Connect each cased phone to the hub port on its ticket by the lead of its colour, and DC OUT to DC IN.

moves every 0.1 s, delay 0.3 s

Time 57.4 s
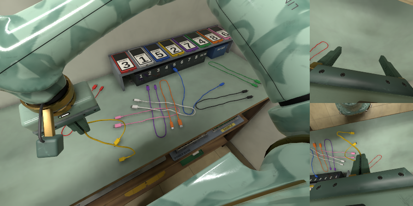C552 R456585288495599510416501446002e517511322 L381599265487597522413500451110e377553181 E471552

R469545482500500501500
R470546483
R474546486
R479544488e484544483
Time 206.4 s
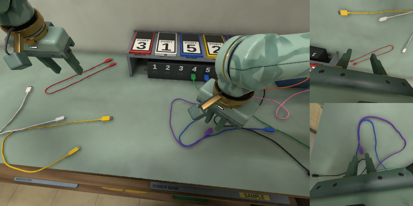C552 R542590300508599507430501572021e607519283 L441568330502597526400500508055e380529277 E506552

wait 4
R501499499
hold
hold
hold
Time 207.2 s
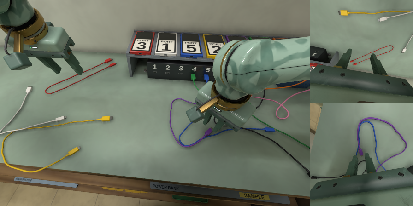C552 R542591300508599507430500572021e607520283 L441568330502597526400500508055e380529277 E506552

R504503502
R509507506
R513513509
R514519511
R512520509501500500500
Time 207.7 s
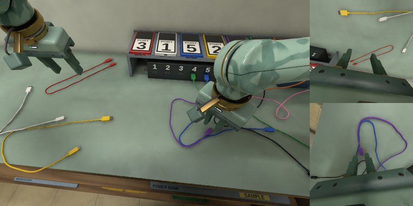C552 R543592301508599507430500572021e609521283 L441568330502597526400500508055e380529277 E506552

R508519506e506518498
R502513501
R498506498
R493504494
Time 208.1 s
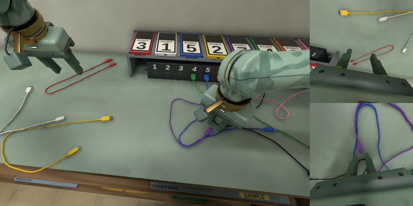C552 R548600305508599507430500572021e612529281 L441568330502597526400500508055e380529277 E506552

R489504490
R488504487
R488504487
R491505490
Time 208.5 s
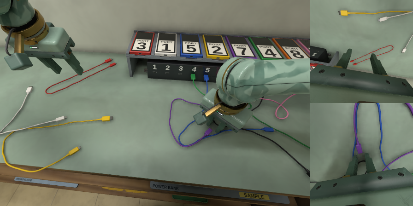C552 R547602305508599508430500572021e610529283 L441568330502597526400500508055e380529277 E506552

R494505493500500501479
R496505495
hold
hold
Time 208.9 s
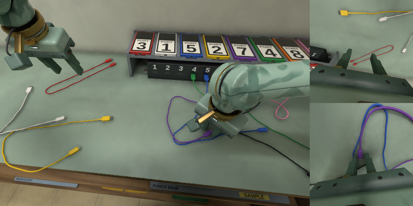C552 R544602301509599508430500571020e608529285 L441568330502597526400500508055e380529277 E506552

hold
hold
R498504498499500501510
hold
hold
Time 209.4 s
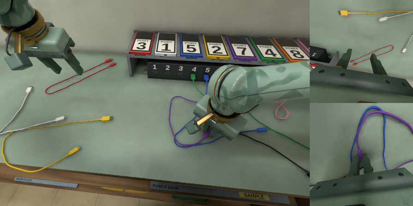C552 R543602301509599509430500571011e608529285 L441568330502597526400500508055e380529277 E506552

hold
R497503495
R493501492
R492501490
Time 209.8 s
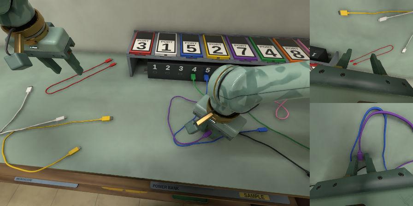C552 R543603301508599509430500571021e608529285 L441568330502597526400500508055e380529277 E506552

R495503494
R497503496499500501479
R498503497
hold
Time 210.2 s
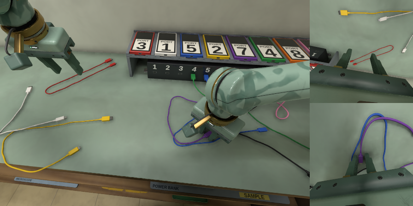C552 R541603299508599509430500571021e606528286 L441568330502597526400500508055e380529277 E506552

hold
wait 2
R500497500
R502488502
R509474507500496500500
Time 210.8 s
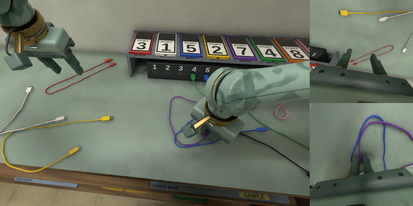C552 R541603298508599508430500571011e606528286 L441568330502597526400500508055e380529277 E506552

R516464512500491500500
R524462521500486500500
R531465528500480499500
R535470533500476499500
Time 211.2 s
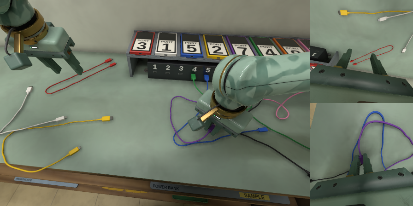C552 R545593302507599508425500566011e611523282 L441568330502597526400500508055e380529277 E506552

R536475535501475499500
R536480538501476499500
R535484540501477499500e506511496
R533489543501482500500e501513502
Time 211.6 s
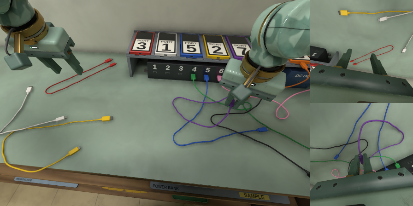C552 R561578318503599511406500533011e619522273 L441568330502597526400500508055e380529277 E506552

R530494543501487500500
R523498539501493499500
R515501532501497499500
R508503521
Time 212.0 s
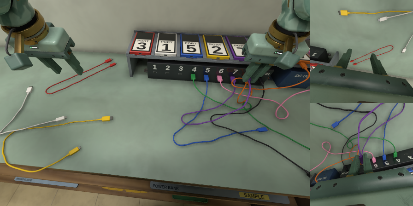C552 R574574335500599511401499510011e620527274 L441568330502597526400500508055e380529277 E506552

R503503511
R500501505
hold
hold
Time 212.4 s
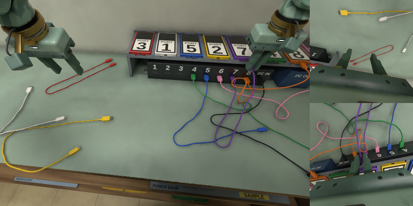C552 R578575345500599512400499508011e616529278 L441568330502597526400500508055e380529277 E506552

hold
hold
R500501502
R500502505501500499500
R500502508
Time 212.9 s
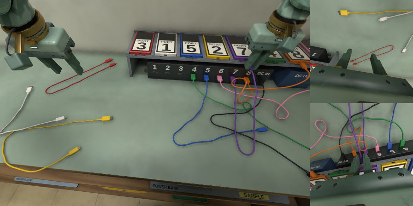C552 R578575346501599512400500508011e616529278 L441568330502597526400500508055e380529277 E506552

R500501509501500500500
R500501509502500500500
R501500509
R501500509502500500500
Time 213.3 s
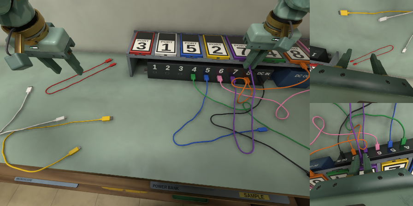C552 R578576349501599513400500508011e614529280 L441568330502597526400500508055e380529277 E506552

R501500509502500500500
R501500509504500499500
R501500509505500499500
R501500509503500500500
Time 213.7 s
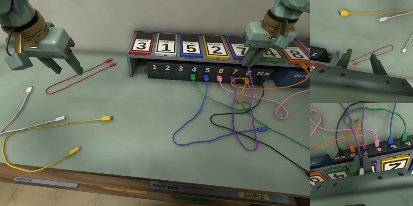C552 R578576353501599515400500507011e612530282 L441568331502597526400500508055e380529278 E506552

R501499508500500500500
R501499505499500500500
R500499502499500500500
R500500501500500500500
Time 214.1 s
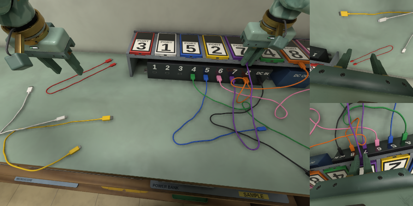C552 R578576353501599514400500507011e612530283 L441568331502597526400500508055e380529278 E506552

hold
hold
R499500499
R499500496
hold
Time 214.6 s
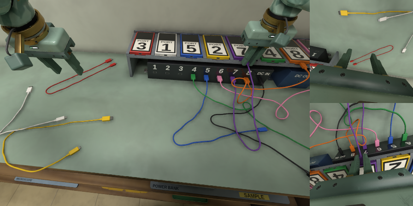C552 R578576353502599512400501508011e611530282 L441568331502597526400500508055e380529278 E506552

hold
hold
R500500498499500500510
hold
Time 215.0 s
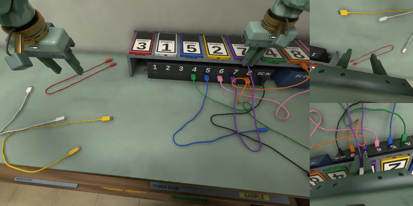C552 R578576352502599513400501507011e613530281 L441568330502597526400500508055e380529277 E506552

hold
hold
R500498499
R499493496
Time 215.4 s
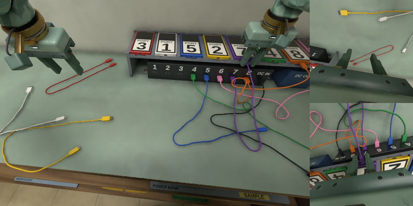C552 R578576351501599513400501507021e612530281 L441568330502597526400500508055e380529277 E506552

R497488491500497500496
R492484483500490500500
R489482476500483500500
R486486472500474500500
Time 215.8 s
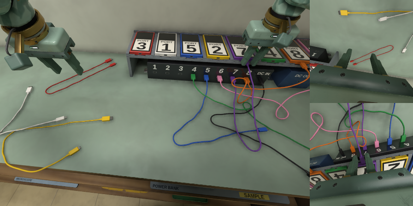C552 R578573349501599512400501505018e613528280 L441568330502597526400500508055e380529277 E506552

R485493472499468500500
R486498473499465500500
R486501474499464500500
R487504474499464500500
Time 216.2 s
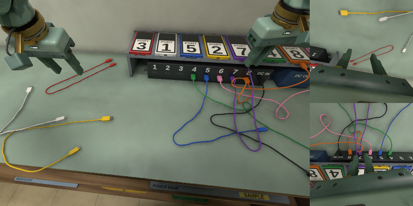C552 R571568337496599512407501463017e618527276 L441568330502597526400500508055e380529277 E506552

R487506475499464500500
R487507475499464500500
R487507475499464500500
R487509475499465500500
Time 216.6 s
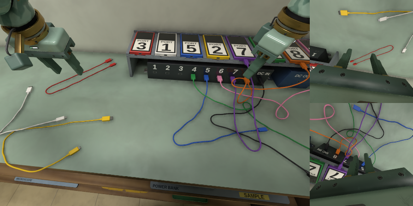C552 R566569327491599508435501424017e622531273 L441568330502597526400500508055e380529277 E506552

R487511474500465500500
R487513473500464500500
R486515471499465500500
R484521469499469500500
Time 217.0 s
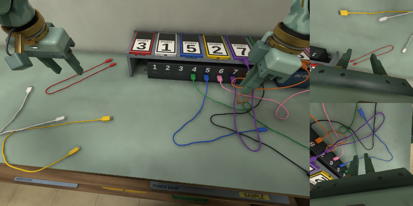C552 R561574316489599502485501401017e623536271 L441568330502597526400500508055e380529277 E506552

R483526469500475500500
R485527473500484500500e498523500
R489525480499492500500
R493518489499497500500
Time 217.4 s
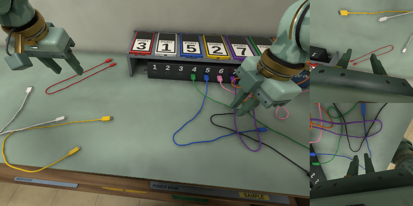C552 R554583302489599497532500405017e623543271 L441568330502597526400500508055e380529277 E506552

R497510495
R499504498
R500501499
hold
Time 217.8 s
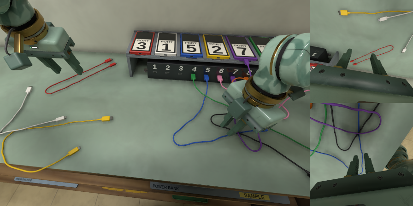C552 R551591296489599495539500408017e622550271 L441568330502597526400500508055e380529277 E506552

hold
R499506500501500500509
R498514500501500500515
R498521500
R498524500500499500500
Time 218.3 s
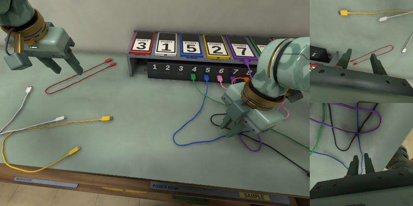C552 R551592296489599496539500408022e622551271 L441568330502597526400500508055e380529277 E506552

R498519499
R498511499
R499504499
hold
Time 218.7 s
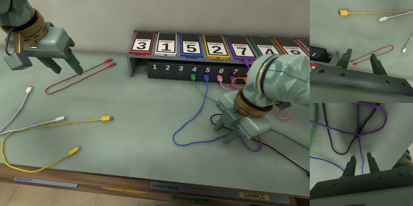C552 R550601296489599495540500408032e621557270 L441568330502597526400500508055e380529277 E506552

R500502499500500501468
hold
hold
hold
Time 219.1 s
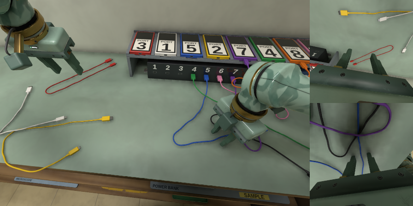C552 R550602296489599495540500408026e621558269 L441568330502597526400500508055e380529277 E506552

hold
hold
R498499501
R498495501
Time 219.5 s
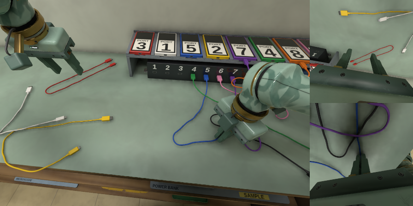C552 R550602296489599495540500408003e621558269 L441568330502597526400500508055e380529278 E506552

R498488499500501500500
R497481498
R494475497
R491471497
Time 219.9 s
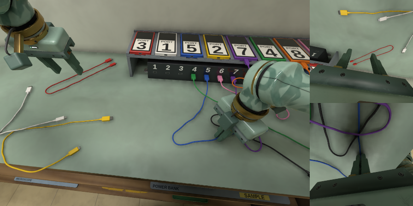C552 R549599296489599496539500408003e621556270 L441568330502597526400500508055e380529277 E506552

R487468496
R483466495
R480468494
R477471494e482480518
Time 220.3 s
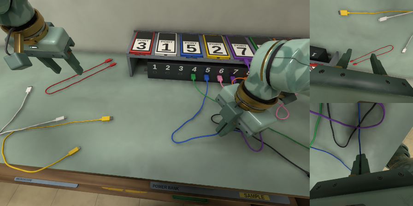C552 R545588295489599496539500408003e619547275 L441568330502597526400500508055e380529277 E506552

R474474494
R472477493
R472485492
R472495493
